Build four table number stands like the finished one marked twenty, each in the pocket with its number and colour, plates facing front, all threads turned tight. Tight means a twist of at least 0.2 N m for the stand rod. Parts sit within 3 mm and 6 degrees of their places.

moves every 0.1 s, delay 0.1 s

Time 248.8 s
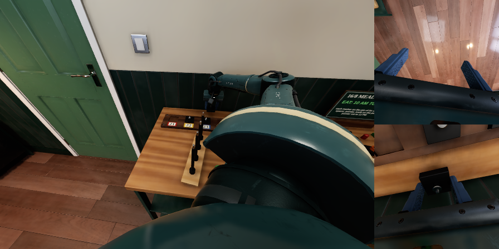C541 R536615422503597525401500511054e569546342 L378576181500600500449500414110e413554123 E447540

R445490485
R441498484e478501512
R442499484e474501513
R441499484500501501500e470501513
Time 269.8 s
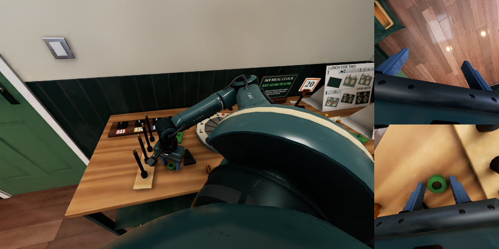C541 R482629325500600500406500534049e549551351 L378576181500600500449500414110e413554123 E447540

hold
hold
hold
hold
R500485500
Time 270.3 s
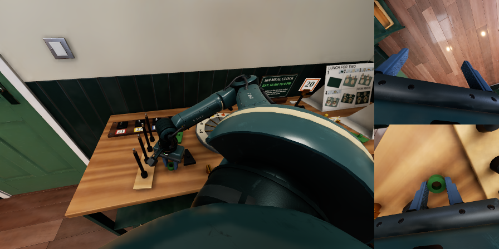C541 R482629325500600500406500534035e549551351 L378576181500600500449500414110e413554123 E447540

R500469501
R500455504500501500500
R500450511500503500500
R499458528500511500500
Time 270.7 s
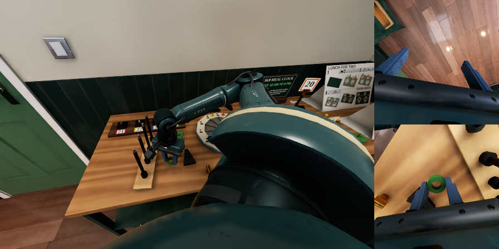C541 R482616326500600500406500534035e551547350 L378576181500600500449500414110e413554123 E447540

R497470546500519500500
R497480554499522500500
R497486557500521500500
R497495557501520500500e496497501
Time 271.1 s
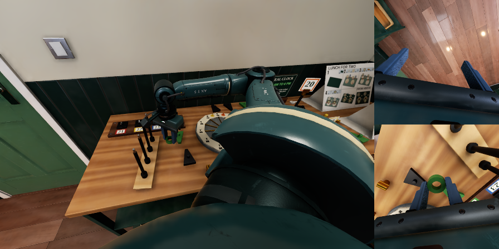C541 R481602343500600499417500556035e556544349 L378576181500600500449500414110e413554123 E447540

R496503558501520500500e491498504
R496511558500521500500e487500505
R497515558500523500500e483503506
R497517558501524500500e479503506
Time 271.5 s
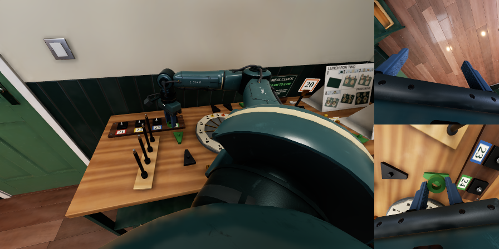C541 R480603369500600499438501578035e552544350 L378577181499600500449500414110e413554123 E447540

R496516557501523500500
R496517555501523500500
R497517551501521500500
R497517538501514500500
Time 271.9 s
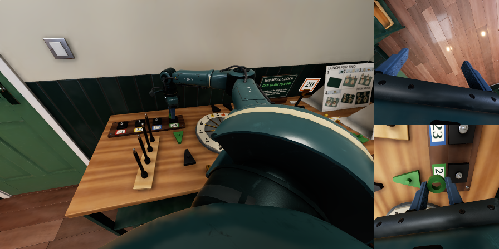C541 R479609393500600499469501595035e541545353 L378576181500600500449500414110e413554123 E447540

R498515523501506500500
R499510510
R499504503
hold
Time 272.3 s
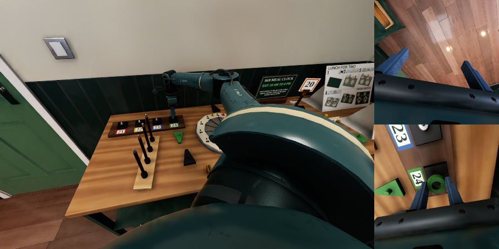C541 R478615405500600499482501598035e532548354 L378576181500600500449500414110e413554123 E447540

hold
hold
hold
R501505500
R501509501
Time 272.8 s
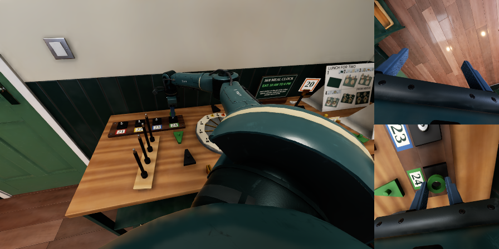C541 R478615405500600500482500598035e532548354 L378576181500600500449500414110e413554123 E447540

R500512501
R499512500
R500513500
R500512500
